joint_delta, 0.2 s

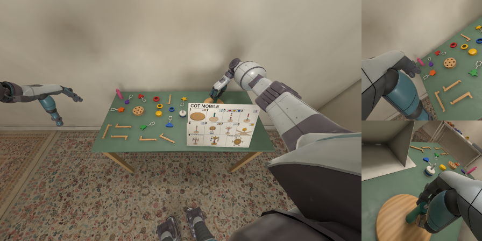R joints 70 42 -47 34 97 -92 -112, 729 -543 99, 0 1 -100, -7 100 1, 18, tips 21 42 153, 33 83 155, 9 77 154. L joints 59 66 -39 115 66 -68 17, 660 333 358, 0 0 -100, -92 39 0, 119, tips 22 14 152, 30 -130 154, 6 -130 154. Torso joints 529. Base. Head -20 54. Camera 146 -24 775, 55 -20 -81, -34 -94 0

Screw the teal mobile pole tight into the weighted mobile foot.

R501500498500498500501485t501509498i499495499m500497499 L500500500500501501499500 B500500500
